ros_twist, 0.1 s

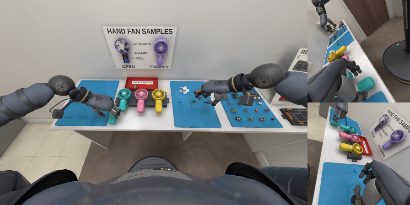R 400 -250 124, 0 0 -100, 61 79 0, 15, tips 18 26 106, 17 68 108, 6 43 74, -10 40 66, -21 39 60. L 371 209 64, 0 0 -100, 5 100 0, 48, tips 15 -15 124, 24 -78 125, 6 -78 125, -10 -40 66, -21 -39 60. Base. Head -2 55. Camera 122 -3 523, 57 -2 -82, -4 -100 0

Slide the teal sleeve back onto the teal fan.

right_twist: {linear: {x: 0.000, y: 0.000, z: 0.000}, angular: {x: 0.00, y: 0.00, z: 0.00}}
right_gripper: {position: 0.015}
right_thumb: {thumb_x: 0.000, thumb_y: 0.000, thumb_z: 0.000}
right_index: {index_x: 0.000, index_y: 0.000, index_z: 0.000}
right_middle: {middle_x: 0.000, middle_y: 0.000, middle_z: 0.000}
right_ring: {ring_x: 0.000, ring_y: 0.000, ring_z: 0.000}
right_little: {little_x: 0.000, little_y: 0.000, little_z: 0.000}
left_twist: {linear: {x: 0.015, y: -0.001, z: -0.068}, angular: {x: 0.00, y: 0.00, z: -0.09}}
left_gripper: {position: 0.048}
left_thumb: {thumb_x: 0.000, thumb_y: 0.000, thumb_z: 0.000}
left_index: {index_x: 0.000, index_y: 0.000, index_z: 0.000}
left_middle: {middle_x: 0.000, middle_y: 0.000, middle_z: 0.000}
left_ring: {ring_x: 0.000, ring_y: 0.000, ring_z: 0.000}
left_little: {little_x: 0.000, little_y: 0.000, little_z: 0.000}
cmd_vel: {linear: {x: 0.000, y: 0.000}, angular: {z: 0.00}}
head: {pan: 0.00, tilt: 0.00}
